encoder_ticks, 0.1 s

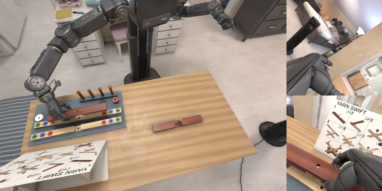R joints -14 76 17 55 114 -61 -29, 403 -660 115, 9 37 -93, 97 -24 -1, 34, tips 13 16 105, 19 62 105, 5 62 105, -8 35 47, -18 35 43. L joints -37 19 55 139 91 -44 63, 351 364 269, 67 -74 3, -74 -65 19, 61, tips 13 11 103, 13 -89 104, 5 -37 62, -8 -34 56, -18 -33 50. Torso joints 739. Base. Camera 798 -442 767, -43 23 -88, 45 89 1
1890,2914,2246,2671,3345,1353,1723,34,13,16,105,19,62,105,5,62,105,-8,35,47,-18,35,43,1629,2270,2675,3633,3082,1546,2769,61,13,11,103,13,-89,104,5,-37,62,-8,-34,56,-18,-33,50,739,0,0,2048

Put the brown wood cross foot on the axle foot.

2118,2915,2006,2771,3252,1443,1913,19,16,45,94,19,47,102,5,47,100,-8,35,47,-18,34,44,1629,2270,2676,3633,3083,1546,2767,60,13,10,103,13,-89,104,5,-37,62,-8,-34,55,-18,-32,50,739,0,0,2048
